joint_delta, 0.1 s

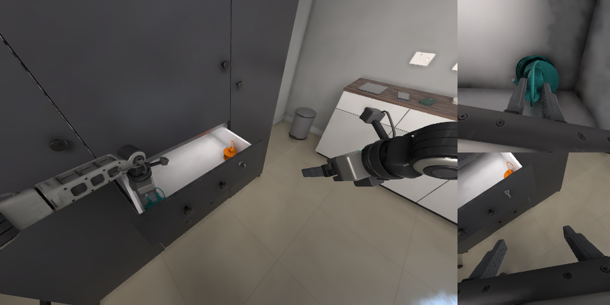R joints 107 73 -111 135 63 -54 -133, 424 -207 321, 56 26 -79, 42 -91 0, 94. L joints 38 51 -53 84 -119 81 -28, 444 337 80, -1 0 -100, -81 -59 0, 24. Torso joints 443. Base. Head 6 42. Camera 123 8 623, 74 7 -67, 10 -100 0

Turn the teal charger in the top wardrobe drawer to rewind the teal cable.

L508503487503505496416477 B500500500 E500500
